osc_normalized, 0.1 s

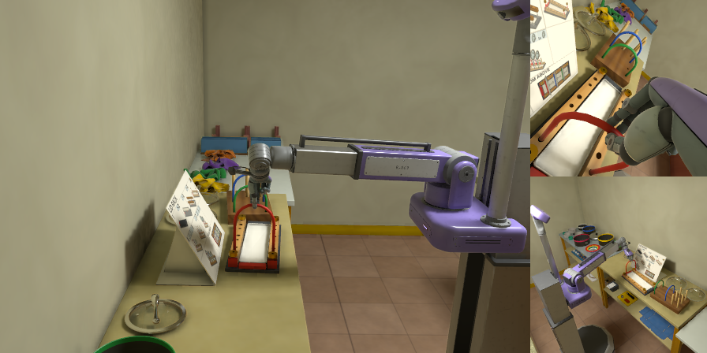R 707 9 1068, -1 -4 -100, -2 -100 4, 6, tips 15 37 122, 23 58 122, 6 57 123, -8 28 64, -17 31 56. Base. Camera 713 1623 1659, -2 -96 -29, -100 2 2

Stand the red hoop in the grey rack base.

[-0.002, -0.002, -0.009, 0.000, 0.000, 0.000, 1.00, 0.000, 0.000, 0.000, 0.000, 0.000, 0.000, 0.000, 0.000, 0.000, 0.000, 0.000, 0.000, 0.000, 0.000, 0.000, 0.000, 0.000, 0.000]
